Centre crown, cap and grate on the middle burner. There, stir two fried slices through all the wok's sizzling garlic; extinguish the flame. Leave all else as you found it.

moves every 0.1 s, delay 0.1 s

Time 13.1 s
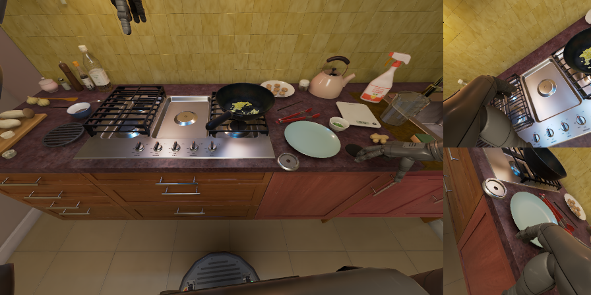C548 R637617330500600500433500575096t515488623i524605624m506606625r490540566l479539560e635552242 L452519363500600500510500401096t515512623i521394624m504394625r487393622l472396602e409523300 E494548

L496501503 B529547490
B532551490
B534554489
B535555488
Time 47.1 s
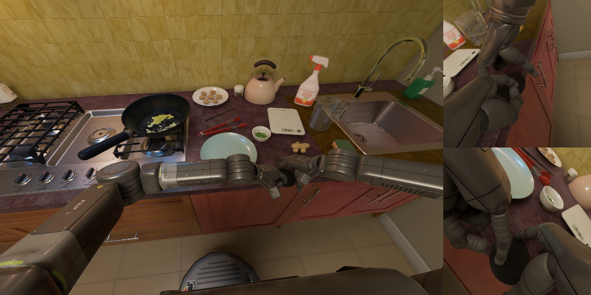C548 R566636333501600497457503590096t515488623i524606624m506607625r490540566l479539559e633556267 L546633318523596486424509435000t533422595i529390621m506460564r490462559l478462554e437592302 E494548

R499499499501500500500 L500501500
R498500500503500500500 L500502501
R498500501506500501500 L501504501
R497500501507500501500 L502505501
R497501501508500501500m500499500 L502506501
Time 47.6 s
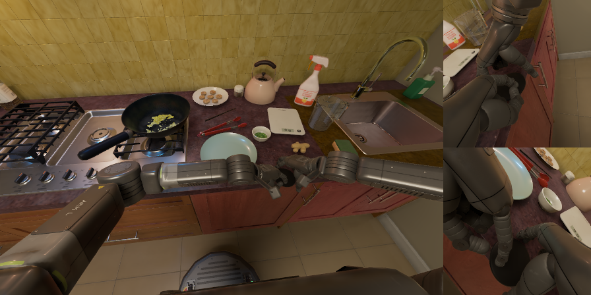C548 R566636333501600501457499590096t515488623i524606624m506607625r490540566l479539559e633557267 L546635318523596486424509435000t533422595i529390621m506460564r490462559l478462554e437592302 E494548

R497501501509500502500 L501506500
R497501501509500502500 L500505500
R496501501508500501500 L500504500
R496501502506500501500 L500503499
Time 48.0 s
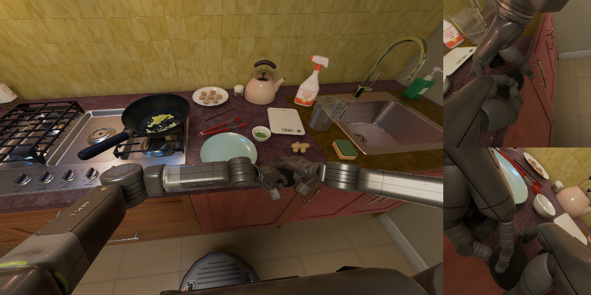C548 R565637335498599514457487589096t515488623i524606624m506606625r490540566l479539559e634558265 L547638319523596486424509435000t533422595i529390621m506460564r490462559l478462554e438593301 E494548

R497501502504500501500 L500503498
R498501502
R498501501501500500500 L499501499
hold
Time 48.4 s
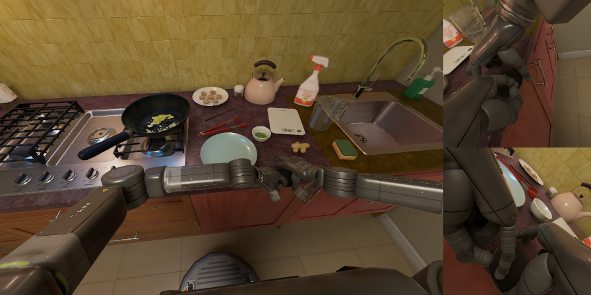C548 R564638336497598520457481588096t515488623i524606624m506606625r490540566l479539559e634559265 L548639319523596486424509435000t533422595i529390621m506460564r490462559l478462554e439594301 E494548

hold
hold
Li499501501
hold
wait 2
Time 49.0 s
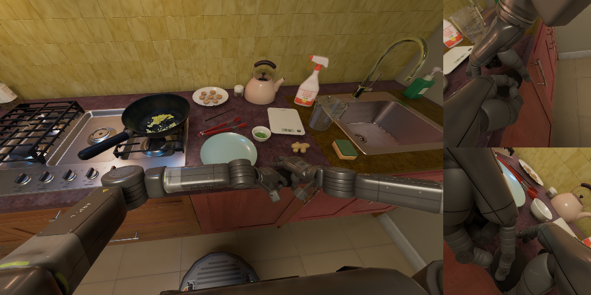C548 R564638336497598520457480588096t515488623i524606624m506606625r490540566l479539559e633559266 L548639319523596486424509435000t533422595i529389621m506460564r490462559l478462554e439595301 E494548

hold
L499500500
hold
hold
hold
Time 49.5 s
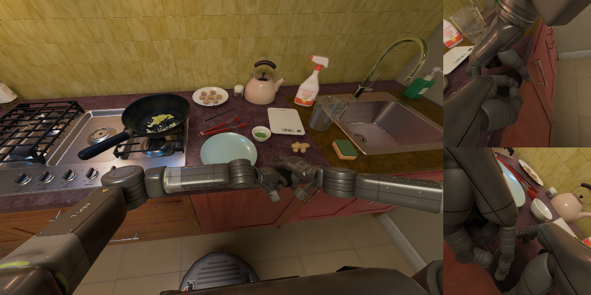C548 R564638336497598520457480588096t515488623i524606624m506606625r490540566l479539559e633559266 L548639319523596486424509435000t533422595i529389621m506460564r490462559l478462554e439595301 E494548

hold
Li499501500
hold
hold
Li499502500
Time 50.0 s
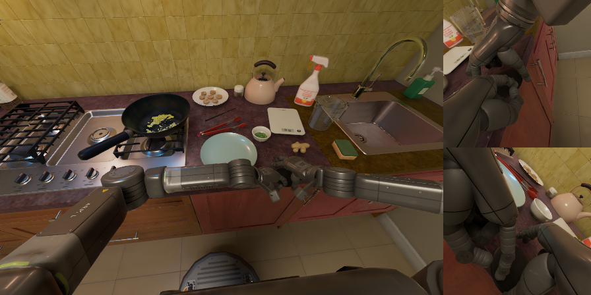C548 R564638336497598520457480588096t515488623i524606624m506606625r490540566l479539559e633559266 L548639319523596486424509435000t533422595i529389621m506460564r490462559l478462554e439595301 E494548

hold
hold
Li499503501
Li500502501
hold
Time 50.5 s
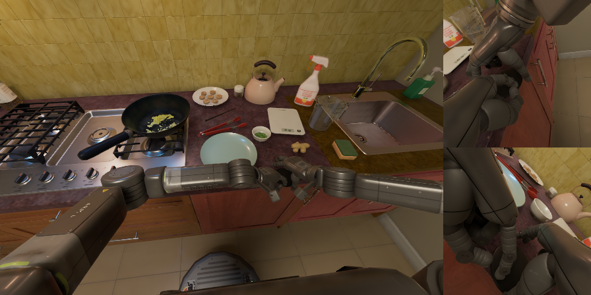C548 R564638336497598520457480588096t515488623i524606624m506606625r490540566l479539559e633559266 L548639319523596486424509435000t533422595i529390621m506460564r490462559l478462554e439595301 E494548

hold
Li499503501
hold
Li499503502
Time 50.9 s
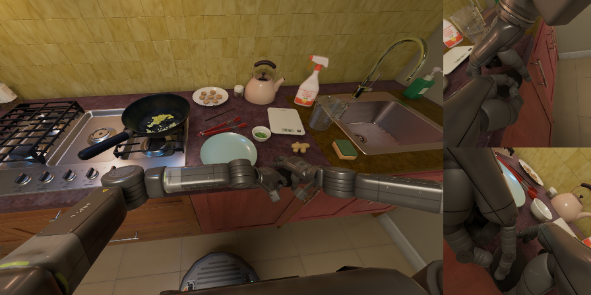C548 R564638336497598520457480588096t515488623i524606624m506606625r490540566l479539559e633559266 L548639319523596486424509435000t533422595i529390621m506460564r490462559l478462554e439595300 E494548

hold
Li499502501
hold
hold
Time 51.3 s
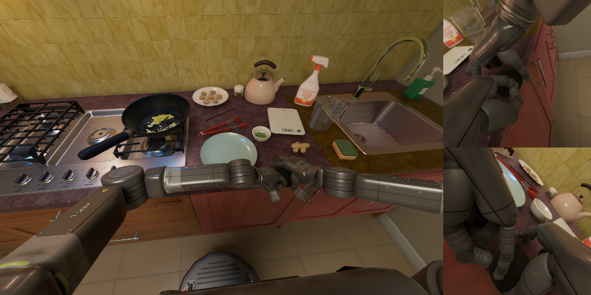C548 R564638336497598520457480588096t515488623i524606624m506606625r490540566l479539559e633559266 L548639319523596486424509435000t533422595i529391622m506460564r490462559l478462554e439595301 E494548

Li500501500
hold
hold
Li500500501
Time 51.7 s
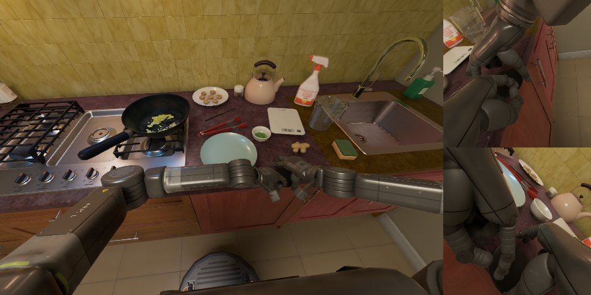C548 R564638336497598520457480588096t515488623i524606624m506606625r490540566l479539559e633559266 L548639319523596486424509435000t533422595i529391621m506460564r490462559l478462554e439595301 E494548

hold
hold
Li499499500
Li499500500
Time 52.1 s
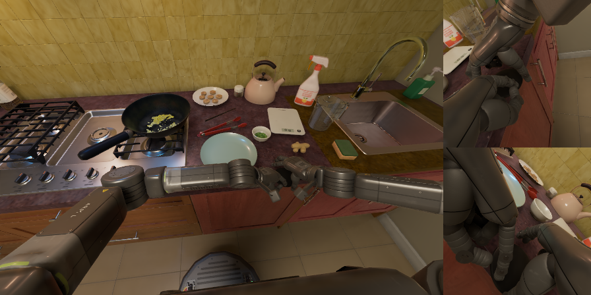C548 R564638336497598520457480588096t515488623i524606624m506606625r490540566l479539559e634559266 L548639319523596486424509435000t533422595i529390622m506460564r490462559l478462554e439595301 E494548

Li499501500
hold
L499500499i500500499
L499501499
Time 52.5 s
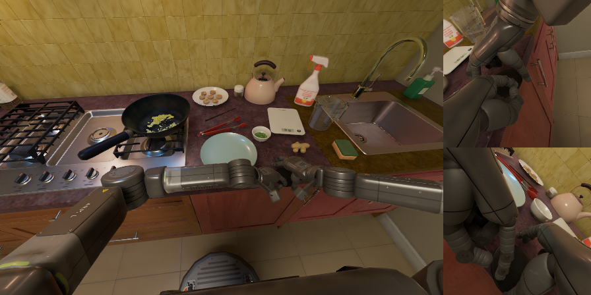C548 R564638336497598520457480588096t515488623i524606624m506606625r490540566l479539559e633559266 L548639319524596486424509435000t533422595i529389622m506460564r490462559l478462554e439595301 E494548

Li499502500
L499501500i499503501
Li499504501
hold
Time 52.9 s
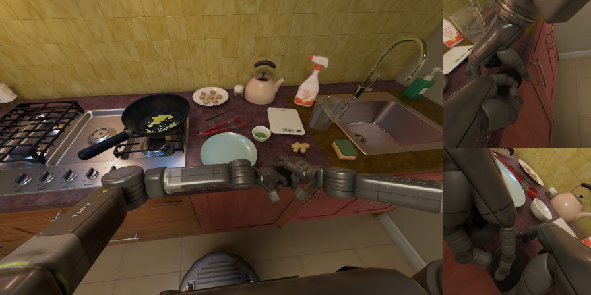C548 R564638336497598520457480588096t515488623i524606624m506606625r490540566l479539559e633559266 L548640319524596486424509435000t533422595i529389621m506460564r490462559l478462554e439595300 E494548

Li499504501
Li499504502
Li499504502
hold
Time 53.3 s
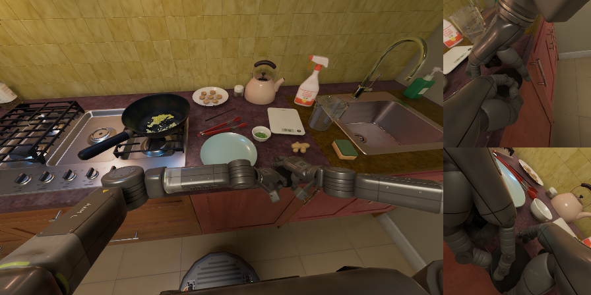C548 R564638336497598520457480588096t515488623i524606624m506606625r490540566l479539559e633559266 L548640319524596486424509435000t533422595i529391621m506460564r490462559l478462554e439595300 E494548

Li499502501
Li499500500
hold
Li499499500
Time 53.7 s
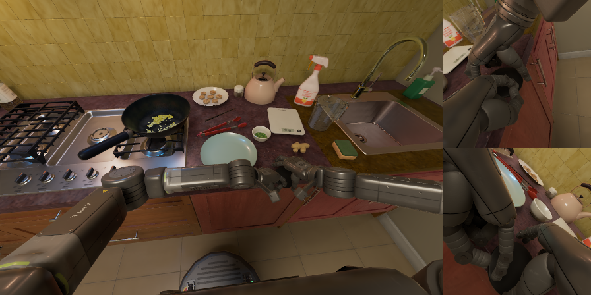C548 R564638336497598520457480588096t515488623i524606624m506606625r490540566l479539559e633559266 L548640319523596486424509435000t533422595i529392622m506460564r490462559l478462554e439595300 E494548

hold
Li499499500
L499500500i499499500
hold
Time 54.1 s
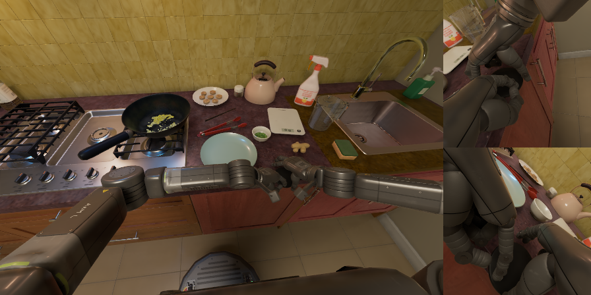C548 R564638336497598520457480588096t515488623i524606624m506606625r490540566l479539559e634559266 L548640319524596486424509435000t533422595i529391622m506460564r490462559l478462554e439595300 E494548

hold
Li499499499
hold
hold
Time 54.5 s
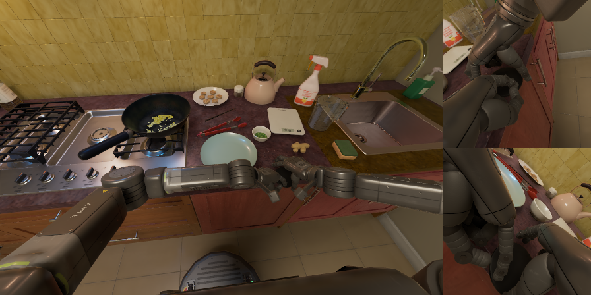C548 R564638336497598520457480588096t515488623i524606624m506606625r490540566l479539559e634559266 L548640319524596486424509436000t533422595i529390621m506460564r490462559l478462554e439595300 E494548

hold
Li498502501
hold
hold
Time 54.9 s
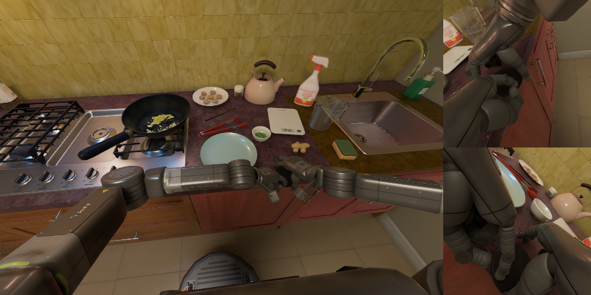C548 R564638336497598520457480588096t515488623i524606624m506606625r490540566l479539559e634559266 L548640319524596486424509435000t533422595i529388620m506460564r490462559l478462554e439595300 E494548

hold
Li499503501
hold
hold
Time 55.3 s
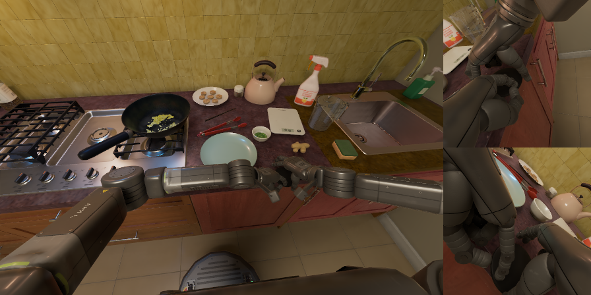C548 R564638336497598520457480588096t515488623i524606624m506606625r490540566l479539559e633559266 L548640319524596486424509435000t533422595i529389621m506460564r490462559l478462554e439595300 E494548

Li499503502
hold
hold
Li499503501
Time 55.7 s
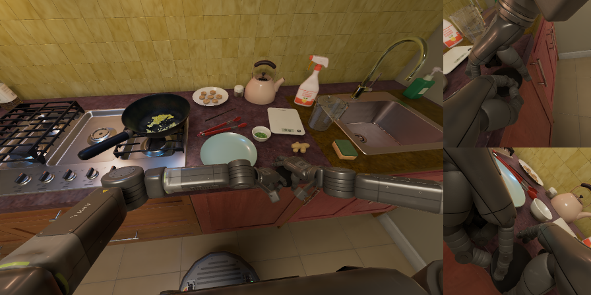C548 R564638336497598520457480588096t515488623i524606624m506606625r490540566l479539559e633559266 L548640319524596486424509435000t533422595i529390622m506460564r490462559l478462554e439595300 E494548

hold
hold
Li499501500
hold
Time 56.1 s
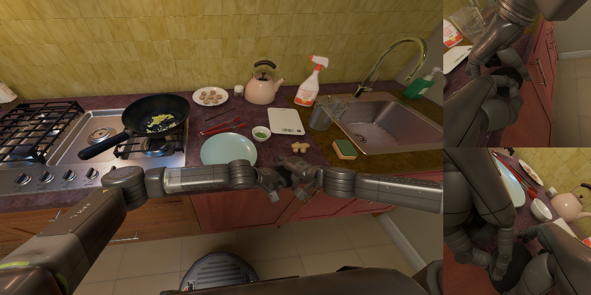C548 R564638336497598520457480588096t515488623i524606624m506606625r490540566l479539559e633559266 L548640319524596486424509435000t533422595i529391622m506460564r490462559l478462554e439595300 E494548

hold
hold
Li499500500
hold
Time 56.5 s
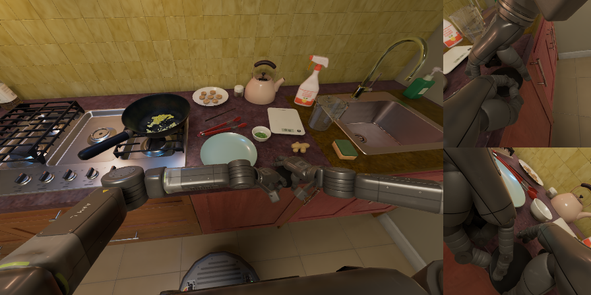C548 R564638336497598520457480588096t515488623i524606624m506606625r490540566l479539559e633559266 L548640319524596486424509435000t533422595i529391622m506460564r490462559l478462554e439595300 E494548

hold
hold
hold
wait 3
Li499500499
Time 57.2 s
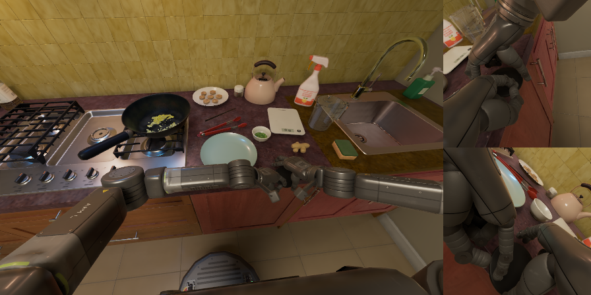C548 R564638336497598520457480588096t515488623i524606624m506606625r490540566l479539559e634559266 L548640319524596486424509435000t533422595i529391622m506460564r490462559l478462554e439595300 E494548

hold
hold
Li499501501
hold
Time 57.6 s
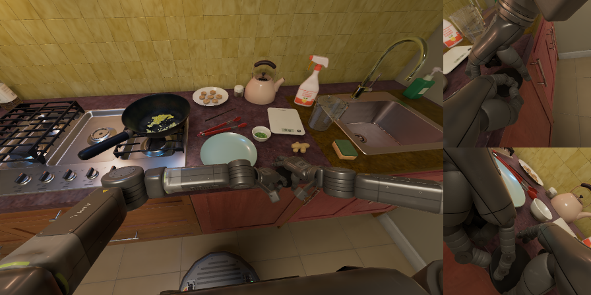C548 R564638336497598520457480588096t515488623i524606624m506606625r490540566l479539559e634559266 L548640319524596486424509435000t533422595i529390620m506460564r490462559l478462554e439595300 E494548

hold
Li499500500
Li499500500
hold
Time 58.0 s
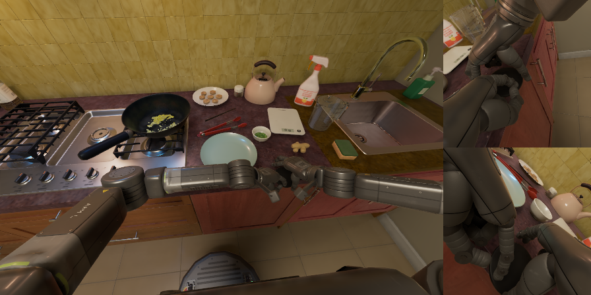C548 R564638336497598520457480588096t515488623i524606624m506606625r490540566l479539559e634559266 L548640319524596486424509435000t533422595i529390621m506460564r490462559l478462554e439595300 E494548

hold
hold
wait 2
R500499498503500500500 Li499500501
R501499496505500500500t500508502i500497501m500497500
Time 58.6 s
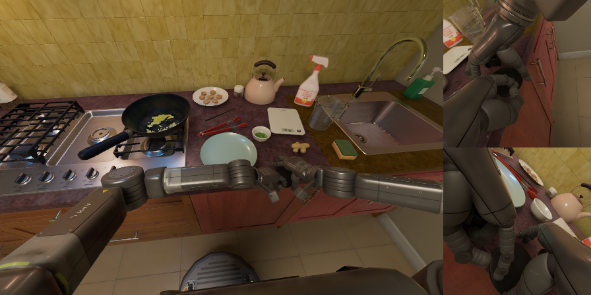C548 R564638336497598520457480588096t515488623i524606624m506606625r490540566l479539559e634559266 L548640319524596486424509435000t533422595i529390621m506460564r490462559l478462554e439595300 E494548

R500499496t500510501i500495501m500495500
Rt500509501m500495500
Rt500506500i500494500m500495500 Li499501500
Rt501499500i500494500m500495500
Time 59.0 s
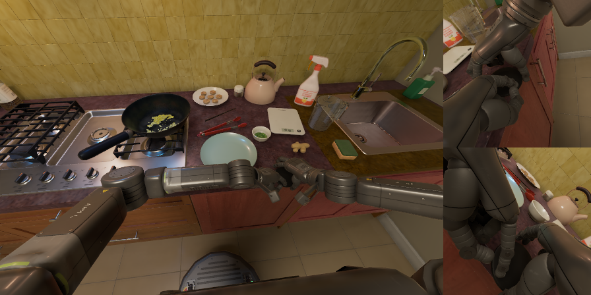C548 R564638335497597525457476587092t515495624i524602625m506602625r490540566l479539559e634559264 L548640319524596486424509435000t533422595i529389622m506460564r490462559l478462554e439595301 E494548

Ri500495500m500495500
Ri500495500m500495500 L499500499i499501500
Ri500495500m500495500
Ri500495500m500495500 Li499502501
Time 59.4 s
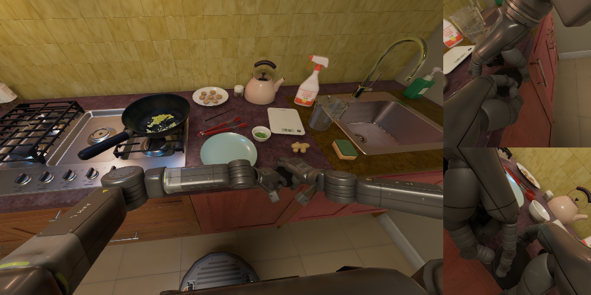C548 R564638335497597525457476587084t515495624i524594625m506595625r490540566l479539559e634559264 L548640319524596486424509435000t533422595i529389621m506460564r490462559l478462554e439595300 E494548

Ri499500500m500499500
Rt500508501i500497500m500498500r500500499
Rt500514502i500495501m500496500r500500497l500500498
Rt500518502i500492501m500493500
Ri499492501r500500497l501500497
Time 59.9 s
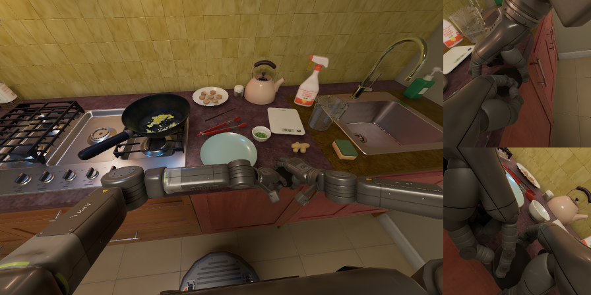C548 R564638335497597525457476587081t515497624i524592625m506593625r490540565l479540559e634560264 L548640319524596486424509435000t533422595i529389621m506460564r490462559l478462554e439595300 E494548

Rt500515501i499491500m500492500r500500497 Li499502500
Rr500500497l501501498
Rr500500497l500500498 Li499503501
hold
Rr500500497l500500498
L498498500i499504501
Rr500501498l500501498 L497495499
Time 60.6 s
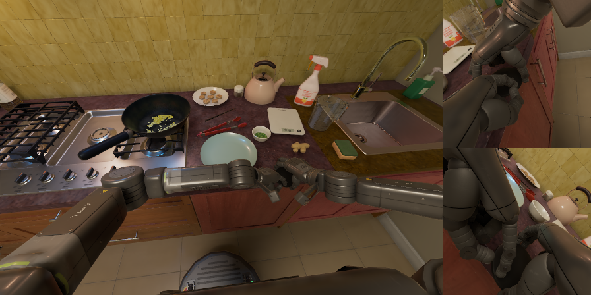C548 R564638335497597525457476587079t515498624i524592625m506592625r491540559l479540554e634560264 L548640319524596486424509435000t533422595i529389621m506460564r490462559l478462554e439595300 E494548

L493490499e496492504
L490484499i500499500
R499499500r499501499l500501499 L483479499i501498500
R499498501 L477475498i501498500
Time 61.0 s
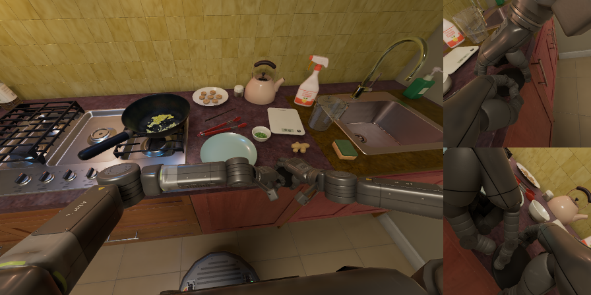C548 R564638335497597525457476587079t515498624i524591625m506592625r491541557l478541552e634560264 L545636319523596486424509435000t533422595i528392622m506460564r490462559l478462554e436592301 E494548

R499496502 L469472499
R498494504r500502499 L464469499
R498493507 L461468500
R498492510499500500500 L460467500500499501500e465475499
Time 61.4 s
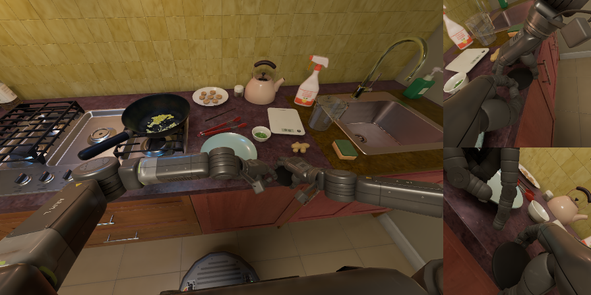C548 R564637336497597525457477587079t515498624i524591625m506592625r490542556l478542552e634559265 L533625318523596486424509435000t533422595i529390622m506460564r490462559l478462554e424587302 E494548

R498491513497500500500 L461467502500497503500
R497491517496500499500 L463465505500495504500
R495491520494500499500e493493521 L466466508500493506500
R495491523493500498500e491493524 L470467510501491508500
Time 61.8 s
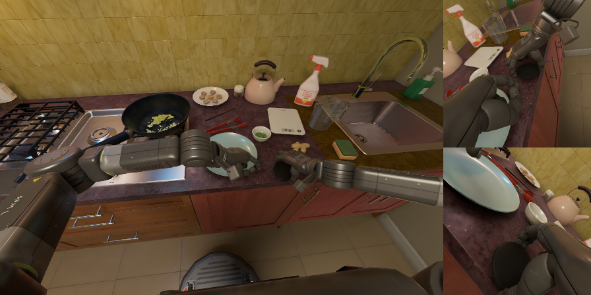C548 R563634342497598521457480588080t515497624i524591625m506592625r490543556l478542551e633559268 L517611320521597488427507432000t533422595i529390622m506460564r490462559l478462554e410576301 E494548

R495490524493500498500e490493524 L476471509501491508500
R496492521492500498500 L481478507501493506500
R496492517494500499500 L488486504500496504500
R496493513496500499500
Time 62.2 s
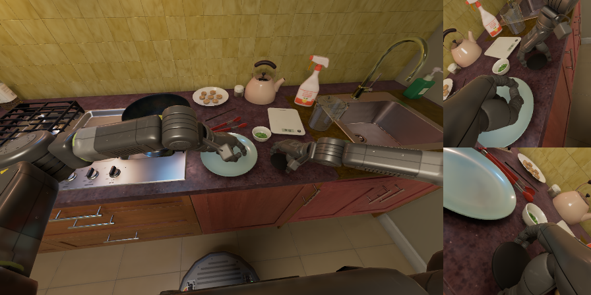C548 R562632351500600510456491590079t515497624i524591625m506592625r490543556l478542551e629556278 L506599324512599491435501424000t533422595i529390622m506460564r490462559l478462554e406565301 E494548

R497495507497500499500
hold
L499499499
hold
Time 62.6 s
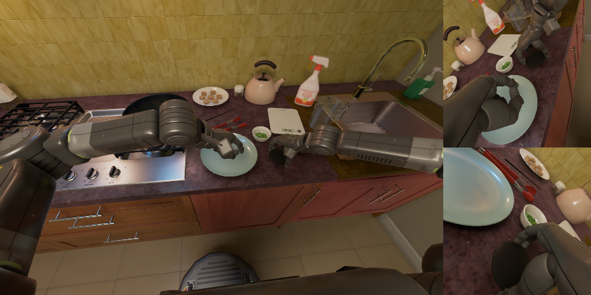C548 R561630355501600505456496590079t515497624i524591625m506592625r490543556l478542551e627554283 L505598324511599491437500423000t533422595i529390622m506460564r490462559l478462554e406564301 E494548

hold
R498494501 L492498503501498500500
R496488502 L485497507501496500500
R493483503 L478496510500495501500
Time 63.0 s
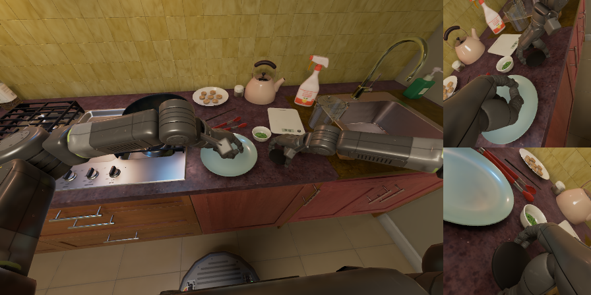C548 R561630355501600505456496590079t515497624i524591625m506592625r490543556l478542551e626554283 L504598325511599492437500422000t533422595i529390622m506460564r490462559l478462554e405564301 E494548

R491480505 L473495513500494501500
R488478507500502500500 L467493518501492501500
R485476510500503500500 L462492521501491502500
R481475513500504500500e488489517 L458492522500490502500
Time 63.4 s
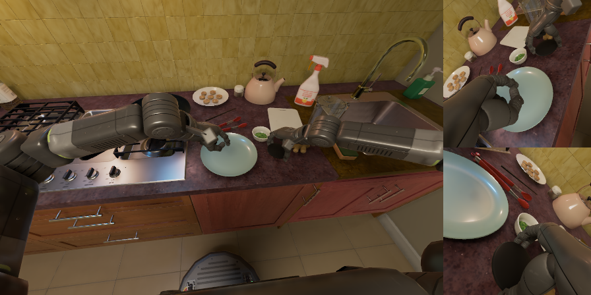C548 R558622358501600505457496590079t515497624i524591625m506592625r490543556l478542551e625552285 L493596331510599493445500417000t533422595i529390622m506460564r490462559l478462554e398563297 E494548

R478476516500506500500e484488522 L456493523500490502500
R474479518500508500500e479490526 L455492524501489502500
R471481519500510500500 L455492524501489502500
R469482520500511500500 L456492523501489502500
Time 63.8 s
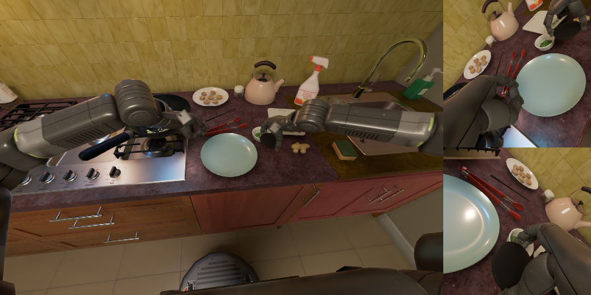C548 R550614364501600505464496593079t515497624i524591625m506592625r490543556l478542551e619548294 L477594341508599494456499410000t533422595i529390622m506460564r490462559l478462554e389560290 E494548

R467482522501512500500 L456491524501489502500e488491488
R466485523500513500500 L455491524501489502500
R467485523500513500500 L455492524501489502500
R467485523500512500500 L456492524501489502500
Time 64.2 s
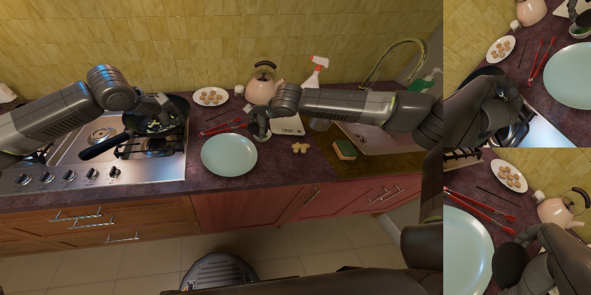C548 R537607373501600504480496598079t515497624i524591625m506592625r490543556l478542551e605545306 L458590351506600497472499404000t533422595i529390622m506460564r490462559l478462554e384557284 E494548

R467484523501512500500 L456491524501490502500
R468484522501512500500e454492521 L457491523501490502500
R468484522500512500500e454492517 L457492523501489503500
R470484522500512500500e452494515 L458492523501489503500
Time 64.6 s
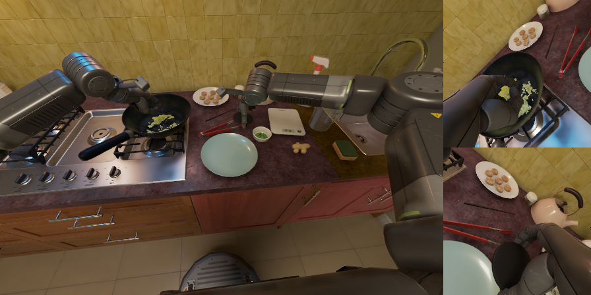C548 R521601385502600504501496600079t515497624i524591625m506592625r490543556l478542551e588542316 L437587363504600498489499401000t533422595i529390622m506460564r490462559l478462554e382556281 E494548

R472486520500511500500 L461492522501490502500
R476488518501510500500 L467493518501492502500
R480490515501508500500 L473494515501493502500
R485491511501506500500 L480495511501494501500
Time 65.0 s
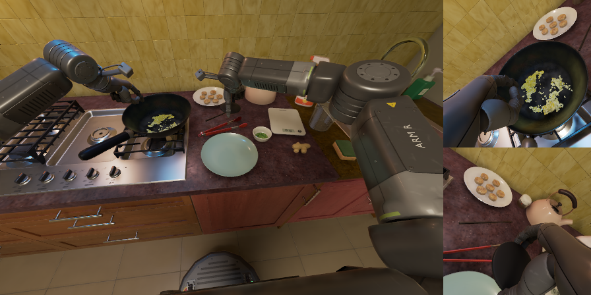C548 R509595394503600503517497598079t515497624i524591625m506592625r490543556l478542551e569540321 L420584373501600499504499400000t533422595i529390622m506460564r490462559l478462554e382554282 E494548

R489492507500505500500 L486495508501496501500e502496502
R495495503 L493496504500498501500e502496502
Le501496501
hold
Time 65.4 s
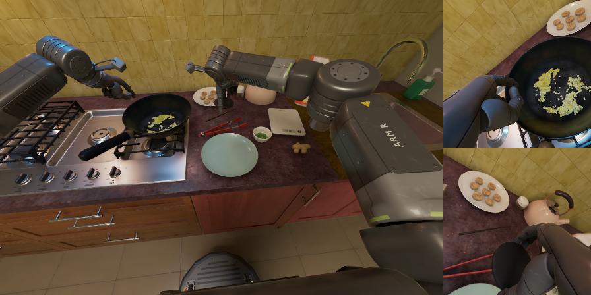C548 R504593398503600502525497597079t515497624i524591625m506592625r490543556l478542551e559540322 L412583377500600500510500401000t533422595i529390622m506460564r490462559l478462554e383553283 E494548

hold
hold
hold
hold
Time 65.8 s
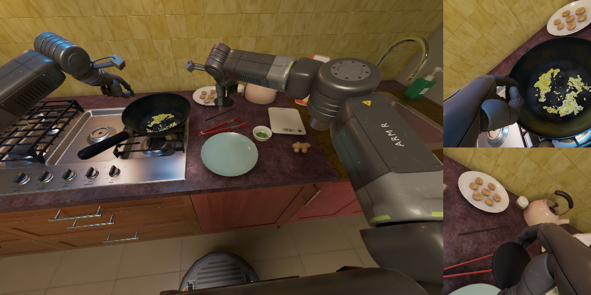C548 R504592398503600503524497597079t515497624i524591625m506592625r490543556l478542551e559540322 L412582377500600500510500401000t533422595i529390622m506460564r490462559l478462554e383551283 E494548

R502499499 L503499499
R503499499
hold
L501498498
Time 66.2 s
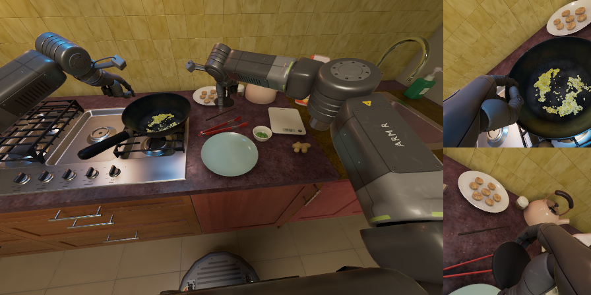C548 R504592398503600503524497597079t515497624i524591625m506592625r490543556l478542551e559540322 L413582377500600500510500401000t533422595i529390622m506460564r490462559l478462554e383551283 E494548

hold
Lt500501502m500500501
Lt499515515i498501501m500502512
Lt493546531i497502502m499490541r500500502l501500501
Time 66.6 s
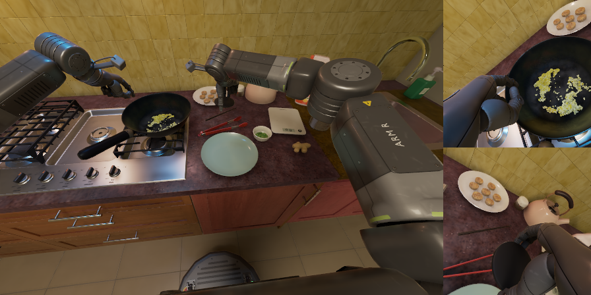C548 R504592398503600503524497597079t515497624i524591625m506592625r490543556l478542551e559540322 L413582377500600500510500401000t533422595i529390622m506460564r490462559l478462554e383551283 E494548

Lt488573528i496504503m500459557r500499505l501500502
Lt486571513i497503502m500435545l501499504
Lt488545499i498502501m501445520
Lt493523495m502471502
